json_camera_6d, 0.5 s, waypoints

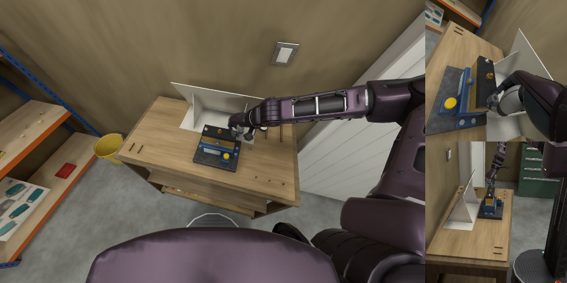R 88 -34 567, 0 54 84, -67 -62 40, 5, tips 14 29 104, 13 55 105, 5 37 55, -8 35 49, -18 34 45. Base. Head 0 57. Camera 652, 0 -54 -84
{"arm": {"position": [0.088, -0.034, 0.567], "rotation": [-0.745, 0.560, -0.363, -0.667, -0.625, 0.405], "gripper": 0.005, "thumb": [0.014, 0.029, 0.104], "index": [0.013, 0.055, 0.105], "middle": [0.005, 0.037, 0.055], "ring": [-0.008, 0.035, 0.049], "little": [-0.018, 0.034, 0.045]}, "base": [0.000, 0.000, 0.000], "head": [0.001, 0.997]}

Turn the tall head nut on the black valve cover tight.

{"arm": {"position": [0.086, -0.034, 0.567], "rotation": [-0.978, -0.177, 0.114, 0.210, -0.817, 0.537], "gripper": 0.000, "thumb": [0.014, 0.035, 0.102], "index": [0.014, 0.047, 0.103], "middle": [0.005, 0.037, 0.056], "ring": [-0.008, 0.036, 0.049], "little": [-0.018, 0.034, 0.045]}, "base": [0.000, 0.000, 0.000], "head": [-0.001, 0.997]}
